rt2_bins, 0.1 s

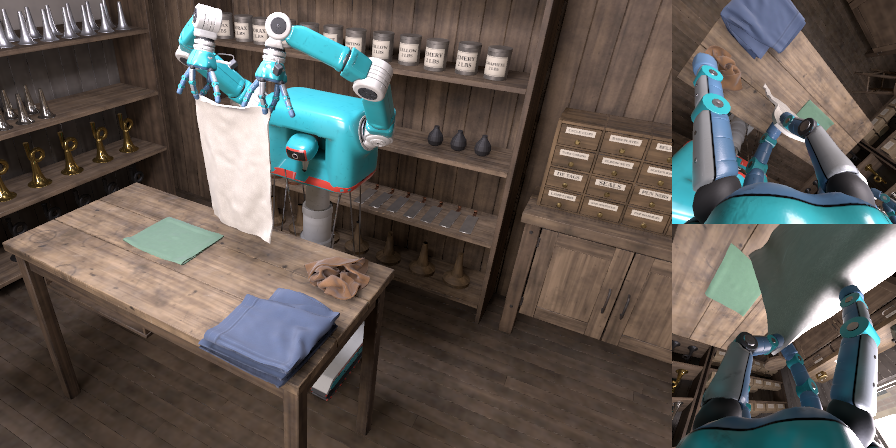R 468 -124 1360, 31 0 -95, 95 0 31, 0, tips 0 -10 121, 76 0 122, 0 3 124, -75 0 122. L 468 128 1363, 30 0 -95, 95 1 30, 0, tips 0 3 124, 85 0 118, 0 -11 124, -75 0 121. Base. Camera 1505 958 1774, -75 -43 -50, -52 86 3

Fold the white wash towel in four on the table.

0 133 128 123 127 129 129 255 128 128 128 128 128 128 128 128 128 128 128 128 132 128 123 128 129 128 254 128 128 128 128 128 128 128 128 128 128 128 128 128 128 128
